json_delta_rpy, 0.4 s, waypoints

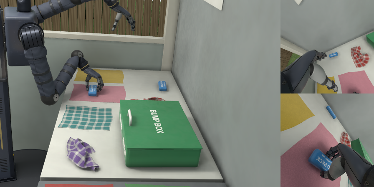R 424 -64 22, -5 -20 -98, 96 -26 0, 46, tips 14 9 124, 21 70 126, 5 70 125, -12 70 122, -28 66 109. L 569 -111 398, 0 0 -100, -100 0 0, 96, tips 15 12 123, 21 -106 124, 4 -106 125, -13 -107 122, -28 -104 102. Base. Camera -28 -1933 832, 34 85 -39, 94 -34 8

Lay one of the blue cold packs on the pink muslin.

{"right": {"position": {"x": 0.0, "y": -0.3, "z": 0.1}, "rotation": {"roll": 0.0, "pitch": 0.1, "yaw": 0.4}, "grip": 0.59, "thumb": {"thumb_x": -0.4, "thumb_y": -5.9, "thumb_z": 0.0}, "index": {"index_x": -0.4, "index_y": 9.1, "index_z": 0.1}, "middle": {"middle_x": -0.7, "middle_y": 8.8, "middle_z": 0.0}, "ring": {"ring_x": -0.7, "ring_y": 9.2, "ring_z": 0.2}, "little": {"little_x": 0.0, "little_y": 9.4, "little_z": 0.0}}, "left": {"position": {"x": 0.0, "y": -0.2, "z": 0.1}}}
